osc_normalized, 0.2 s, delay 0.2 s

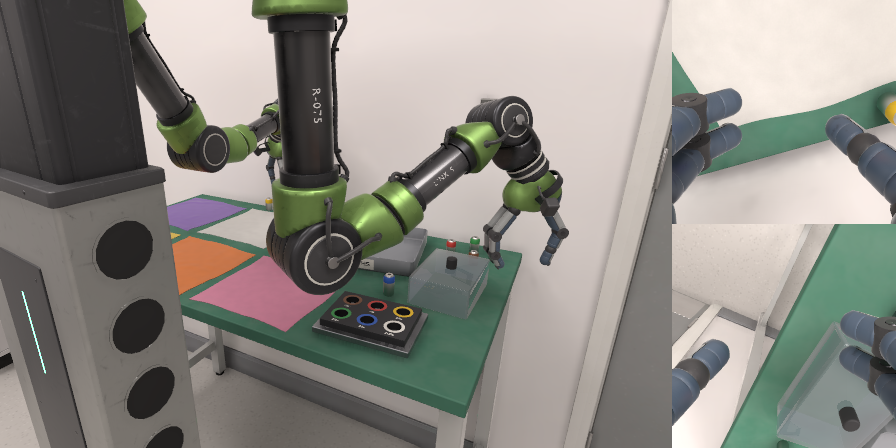R 399 -422 158, 0 0 -100, -58 81 0, 66, tips 0 -42 146, 12 41 147, -12 41 147. L 638 334 118, -1 -1 -100, 33 94 -1, 50, tips 0 34 146, 12 -33 146, -12 -33 146. Base. Camera -339 -539 469, 78 53 -35, 56 -83 0

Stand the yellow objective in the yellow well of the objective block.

[-0.078, -0.153, -0.007, 0.005, -0.004, -0.153, 0.20, 0.000, 0.024, -0.001, 0.000, -0.020, 0.000, 0.000, -0.020, 0.000, 0.065, 0.134, -0.047, 0.003, 0.004, 0.016, 0.20, 0.000, 0.000, 0.000, 0.000, 0.000, 0.000, 0.000, 0.000, 0.000, 0.000, 0.000, 0.000]
